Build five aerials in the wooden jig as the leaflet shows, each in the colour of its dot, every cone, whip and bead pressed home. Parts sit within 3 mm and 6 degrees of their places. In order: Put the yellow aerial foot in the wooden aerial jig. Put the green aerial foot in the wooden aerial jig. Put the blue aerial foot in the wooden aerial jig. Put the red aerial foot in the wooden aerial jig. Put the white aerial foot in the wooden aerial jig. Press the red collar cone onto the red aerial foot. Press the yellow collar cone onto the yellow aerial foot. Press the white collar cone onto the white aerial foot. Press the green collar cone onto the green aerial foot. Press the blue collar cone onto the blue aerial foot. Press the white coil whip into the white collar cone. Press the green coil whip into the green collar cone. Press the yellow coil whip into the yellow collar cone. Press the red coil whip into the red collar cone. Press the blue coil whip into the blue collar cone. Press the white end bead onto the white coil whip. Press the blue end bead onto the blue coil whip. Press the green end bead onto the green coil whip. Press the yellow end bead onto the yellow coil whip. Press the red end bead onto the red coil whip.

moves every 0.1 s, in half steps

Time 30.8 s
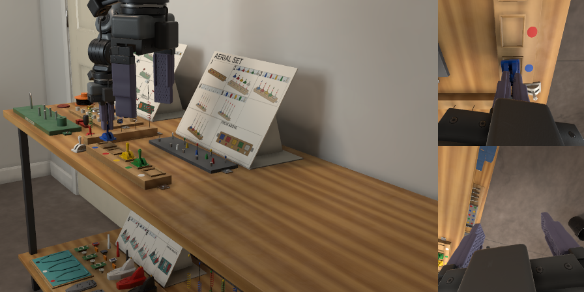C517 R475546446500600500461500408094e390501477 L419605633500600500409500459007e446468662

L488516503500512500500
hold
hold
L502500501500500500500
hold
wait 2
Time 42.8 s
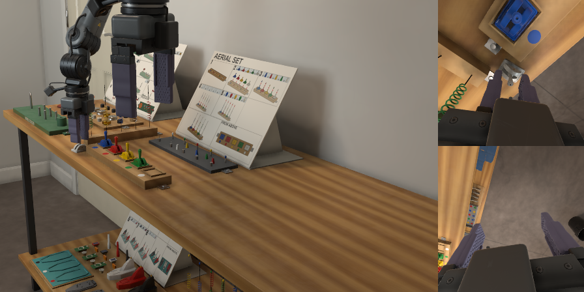C517 R475546446500600500461500408094e390501477 L397615639500600500459500409030e432479659

hold
hold
hold
hold
L498496499500498500500
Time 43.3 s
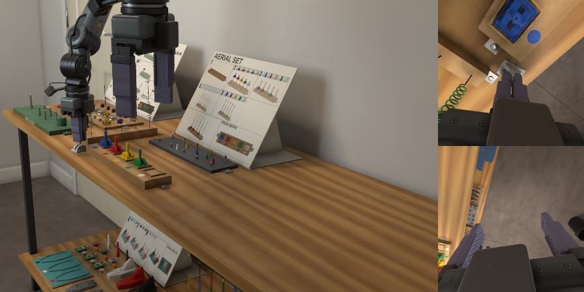C517 R475546446500600500461500408094e390501477 L397615639500600500460500409007e432480659

L489478487500492500500
L480460470500484500500
L465458442501476498500
L453466419500470500500e486514492
L448470405500466500500e481526481
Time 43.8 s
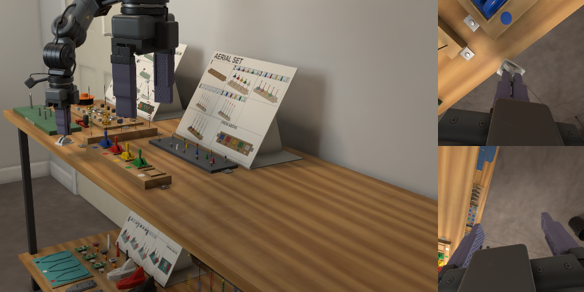C517 R475546446500600500461500408094e390501477 L388606625500600500479500402007e430479661

L459474403500466500500e476528478
L467474399500466500500e475530477
L482474395500466500500e477530474
L508476397500466500500e485524477
L535478404500466500500e493518480
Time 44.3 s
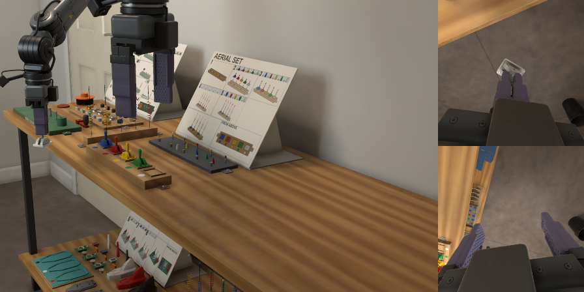C517 R475546446500600500461500408094e390501477 L385599597500600500512500401007e424486654

L563482420500466500500e500508490
L583486437498468499500e503500500
L597490455498468499500e502496504
L602494465500466500500e499498504
L606498471500466500500e496502499
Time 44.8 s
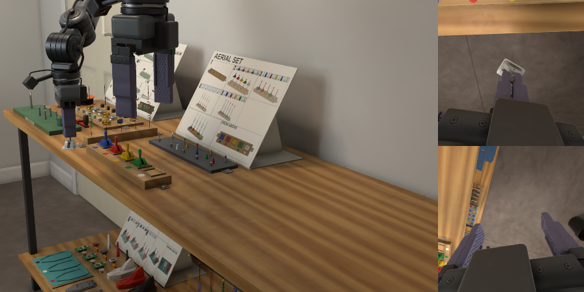C517 R475546446500600500461500408094e390501477 L410596582500600500543500410007e424487654

L606500476500466500500e494508491
L609504480500466500500e495512484
L610508481500466500500e499520474
L607512482500466500500e489526467
L608514485500466500500e470534456
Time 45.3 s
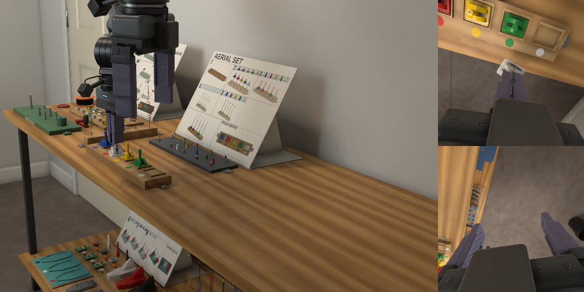C517 R475546446500600500461500408094e390501477 L440598577500600500570500429007e423491648

L605522492500466500500e472534450
L598528497500468500500e499530450
L575532503500476500500
L546532504501484498500
L519520504501490498500
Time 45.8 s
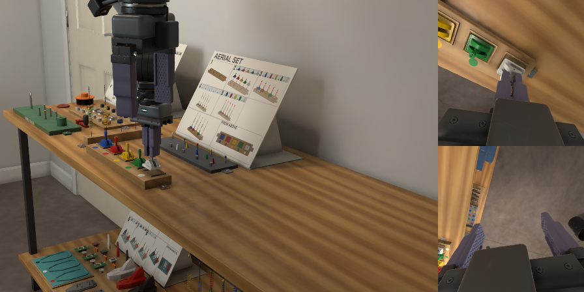C517 R475546446500600500461500408094e390501477 L459606577500600500585500447007e422498637

L504506501
hold
hold
hold
L502508501
L502514501500502500500
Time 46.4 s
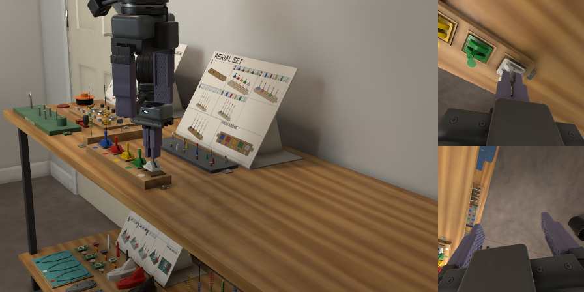C517 R475546446500600500461500408094e390501477 L459607577500600500585500448007e422499636

L501516498
L498516499
hold
L500504500
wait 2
L500504500500500500512
hold
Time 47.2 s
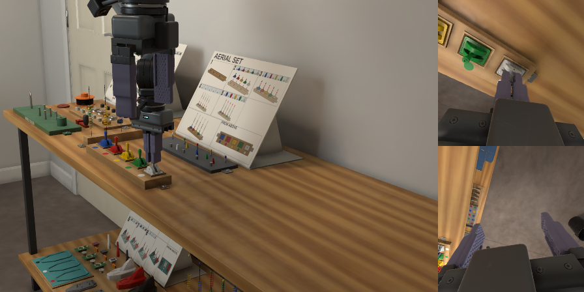C517 R475546446500600500461500408094e390501477 L459609577500600500585500447007e422499634

hold
hold
hold
hold
L502488504
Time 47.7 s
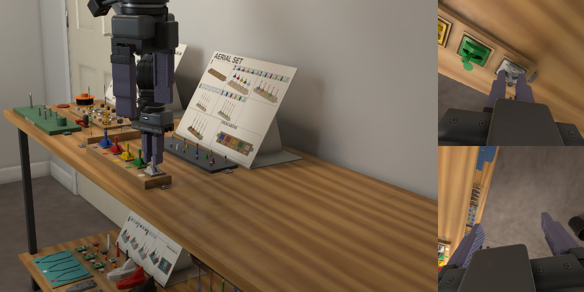C517 R475546446500600500461500408094e390501477 L459610577500600500585500447019e423499634

L507468508500504500500
L524462522500508500500
L550472544500514500500e527482524
L571486559500518500500e544478522
L581496566500520500500
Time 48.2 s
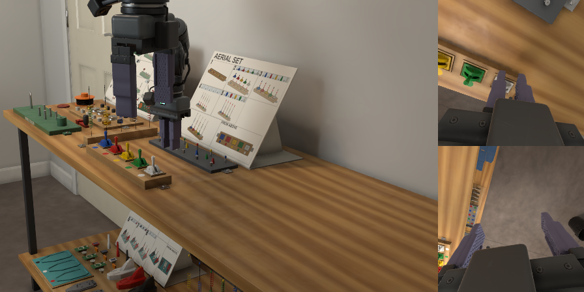C517 R475546446500600500461500408094e390501477 L469603585500600500579500439019e427495640

L579506568499522502500
L578512569500522500500
L579516568500522500500
L576522565500520500500
L564526554500518500500
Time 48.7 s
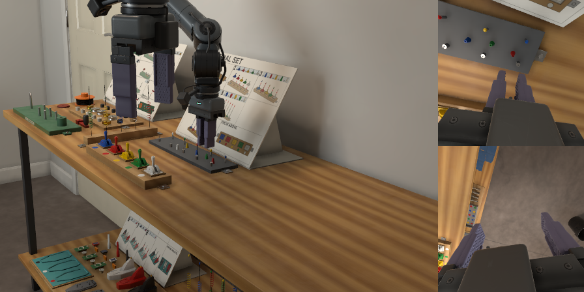C517 R475546446500600500461500408094e390501477 L493607606500600500564500423019e441491639

L542528538500514500500
L521522518500508500500
L507510508501504498500
hold
hold
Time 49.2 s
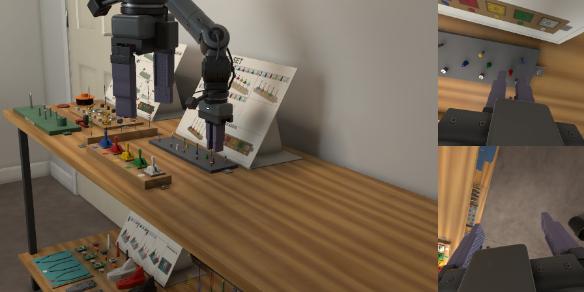C517 R475546446500600500461500408094e390501477 L497611609500600500559500419019e446491634

hold
L502518501
L502536501
L500536497
L500528500
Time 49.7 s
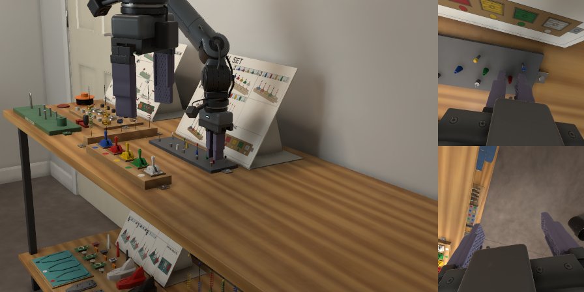C517 R475546446500600500461500408094e390501477 L497617609500600500559500419019e448493628

L502516501
hold
hold
hold
L499500502500500500481
hold
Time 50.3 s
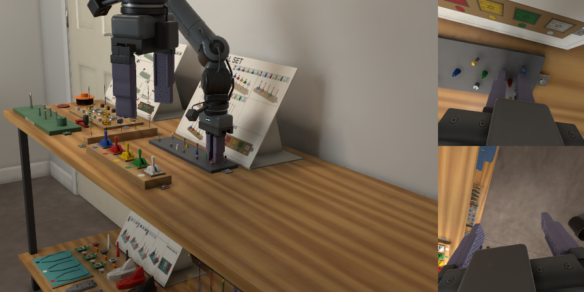C517 R475546446500600500461500408094e390501477 L498619609500600500559500419019e449493625

hold
hold
hold
hold
L498496499
